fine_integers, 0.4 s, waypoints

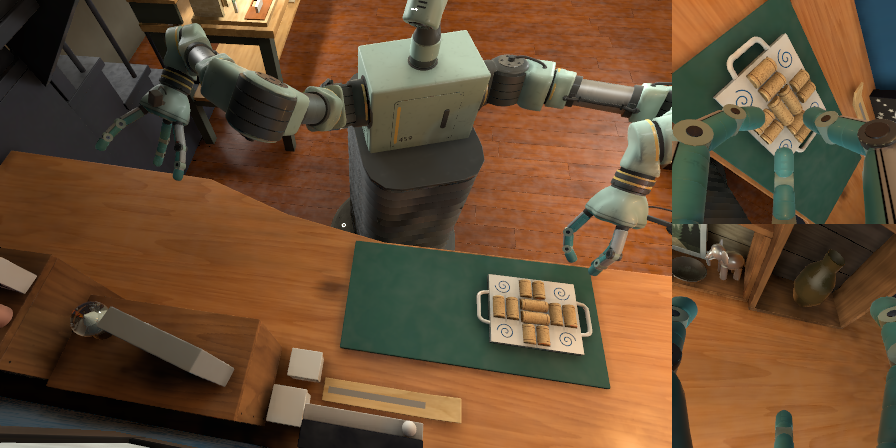R 202 -616 268, 69 -53 -49, -61 -79 -2, 142, tips 0 -82 147, 71 41 147, -71 41 147. L 527 205 148, 54 -35 -76, 73 -25 63, 37, tips 0 26 147, 23 -13 147, -23 -13 147. Base. Camera 754 -289 849, -50 3 -87, 16 99 -5
20225,-61611,26794,23376,-8089,13699,14210,0,-8184,14667,7069,4080,14674,-7069,4080,14675,52664,20488,14850,20530,13794,3556,3681,0,2647,14675,2308,-1301,14659,-2277,-1305,14675,0,0,0

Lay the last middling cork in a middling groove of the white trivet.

done
